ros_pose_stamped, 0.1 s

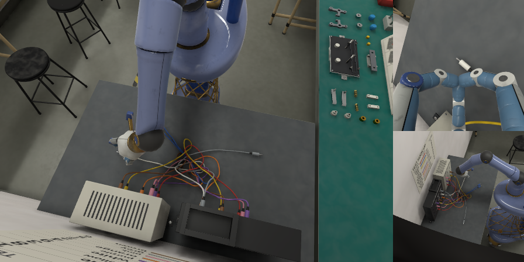R 538 -118 76, -4 -53 -84, 3 84 -53, 0, tips 0 -7 133, 7 4 134, -7 4 133. Base. Camera 727 165 809, -39 -7 -92, -22 98 2
pose: {position: {x: 0.5382, y: -0.1181, z: 0.0756}, orientation: {x: -0.022, y: -0.960, z: 0.278, w: 0.017}}
gripper: {position: 0.0000}
thumb: {thumb_x: 0.0000, thumb_y: -0.0073, thumb_z: 0.1329}
index: {index_x: 0.0068, index_y: 0.0038, index_z: 0.1335}
middle: {middle_x: -0.0067, middle_y: 0.0042, middle_z: 0.1335}
base: {forward: 0.0000, left: 0.0000, turn_left: 0.000}

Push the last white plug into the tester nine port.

pose: {position: {x: 0.5383, y: -0.1180, z: 0.0423}, orientation: {x: -0.021, y: -0.961, z: 0.276, w: 0.016}}
gripper: {position: 0.0125}
thumb: {thumb_x: 0.0000, thumb_y: -0.0163, thumb_z: 0.1329}
index: {index_x: 0.0138, index_y: 0.0088, index_z: 0.1325}
middle: {middle_x: -0.0127, middle_y: 0.0082, middle_z: 0.1324}
